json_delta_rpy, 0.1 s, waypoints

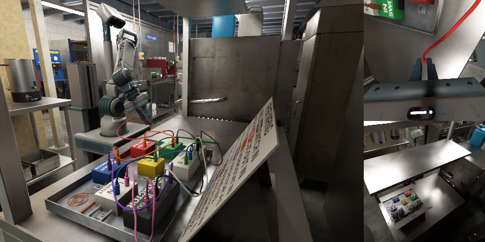R 373 -109 105, 47 13 -87, -84 -23 -49, 11. Base. Camera 865 -839 356, -39 88 -28, 91 41 1

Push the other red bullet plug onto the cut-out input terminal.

{"arm": {"position": {"x": -11.3, "y": -40.3, "z": 8.6}, "rotation": {"roll": -12.5, "pitch": 0.6, "yaw": 5.1}, "grip": 0.00}, "base": {"forward": 0.1, "left": 0.0, "turn_left": 0.0}}
